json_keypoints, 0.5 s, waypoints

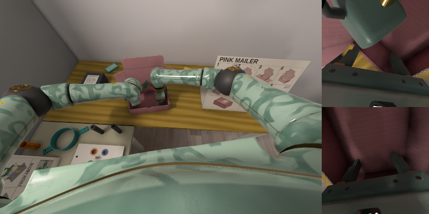R 480 -49 795, 0 0 -100, 100 5 0, 79. L 490 107 843, 43 16 -89, -84 -29 -46, 80. Base. Head -8 62. Camera 116 -8 1379, 47 -7 -88, -14 -99 0
{"right": {"points": [479.5, -48.9, 914.8, 430.0, -52.0, 794.8, 529.3, -46.6, 794.9]}, "left": {"points": [437.8, 87.9, 949.4, 447.7, 92.4, 819.9, 531.6, 121.6, 865.9]}, "base": [0.0, 0.0, 0.000], "head": [-0.141, 1.081]}

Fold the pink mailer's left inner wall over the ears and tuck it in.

{"right": {"points": [480.0, -53.0, 901.4, 430.4, -56.6, 781.3, 530.0, -50.1, 781.5]}, "left": {"points": [423.0, 103.9, 935.7, 455.1, 111.7, 810.1, 531.8, 130.7, 870.1]}, "base": [0.1, -0.3, -0.002]}
